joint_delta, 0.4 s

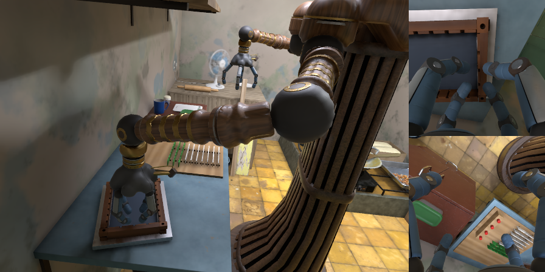R joints 97 83 -86 145 89 -98 -42, 372 -411 298, 0 0 -100, 0 100 0, 157, tips 0 -89 179, 89 0 179, 0 88 179, -88 0 179. L joints 83 84 -110 100 80 -70 0, 559 588 93, 1 0 -100, -94 34 -1, 37, tips 0 28 179, 30 0 179, 0 -28 179, -29 0 179. Torso joints 457. Base. Camera 262 1150 665, 17 -89 -43, -97 -22 8

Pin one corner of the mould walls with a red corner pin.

R499500501499501500500501t500500500i500500500m500500500r500500500 L452511511602485472624492t500497499i495500499m500504499r504500499 B500500500
